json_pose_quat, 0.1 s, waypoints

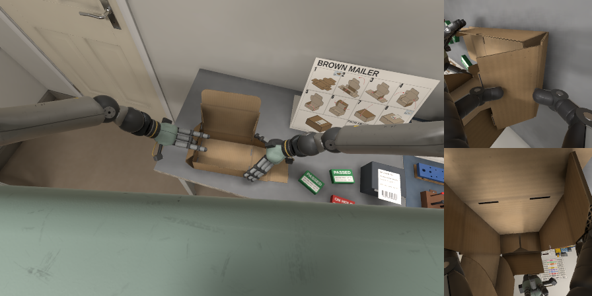R 430 -97 61, 7 70 -71, -99 12 2, 126, tips 0 -91 136, 23 89 139, 0 90 138, -23 88 139. L 442 143 110, 3 -65 -76, 22 74 -63, 36, tips 0 28 129, 23 -100 131, 0 -25 130, -23 -101 130. Base. Head 3 66. Camera 114 3 822, 41 2 -91, 5 -100 0
{"right": {"position": [0.430, -0.097, 0.061], "rotation": [0.280, -0.610, 0.694, 0.260], "gripper": 0.126, "thumb": [0.000, -0.091, 0.136], "index": [0.023, 0.089, 0.139], "middle": [0.000, 0.090, 0.138], "ring": [-0.023, 0.088, 0.139]}, "left": {"position": [0.442, 0.143, 0.110], "rotation": [0.055, 0.097, 0.932, -0.346], "gripper": 0.036, "thumb": [0.000, 0.028, 0.129], "index": [0.023, -0.100, 0.131], "middle": [0.000, -0.025, 0.130], "ring": [-0.023, -0.101, 0.130]}, "base": [0.000, 0.000, 0.000], "head": [0.054, 1.144]}

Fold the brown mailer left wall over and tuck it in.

{"right": {"position": [0.428, -0.096, 0.059], "rotation": [0.276, -0.608, 0.694, 0.268], "thumb": [0.000, -0.088, 0.138], "index": [0.023, 0.093, 0.135], "middle": [0.000, 0.087, 0.140], "ring": [-0.023, 0.088, 0.140]}, "left": {"position": [0.439, 0.143, 0.102], "rotation": [0.042, 0.090, 0.923, -0.372], "gripper": 0.028, "thumb": [0.000, 0.023, 0.129], "index": [0.023, -0.103, 0.128], "middle": [0.000, -0.021, 0.131], "ring": [-0.023, -0.103, 0.130]}, "head": [0.052, 1.141]}
